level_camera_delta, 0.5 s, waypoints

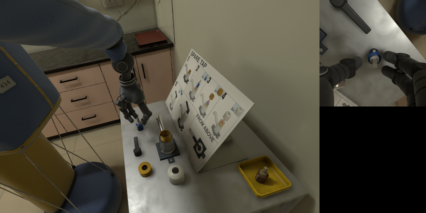R -156 495 533, -1 100 -1, -84 0 55, 35, tips 0 -30 176, 15 28 178, -15 28 178. Base. Camera 561, -8 63 77, 99 12 0

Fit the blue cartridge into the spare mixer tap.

R499523500500500500501t500500500i500500500m500500500 B500500500
